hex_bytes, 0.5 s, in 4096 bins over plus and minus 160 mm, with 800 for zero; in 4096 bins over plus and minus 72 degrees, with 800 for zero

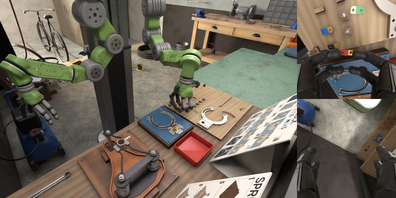R -502 520 583, 0 100 0, 96 0 -28, 126, tips 18 -74 147, 18 74 147, -18 74 147, -18 -74 147. L 158 515 644, -8 100 -3, 44 1 -90, 21, tips 18 18 131, 18 -18 131, -18 -13 128, -18 13 128. Base. Camera 1365, 1 58 82, 100 -1 0

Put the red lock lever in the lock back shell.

80080080080080080000080080080080080080080080080080080080043FBFE7CA7D87FB685F39800800800800800800800800800800800800800800800
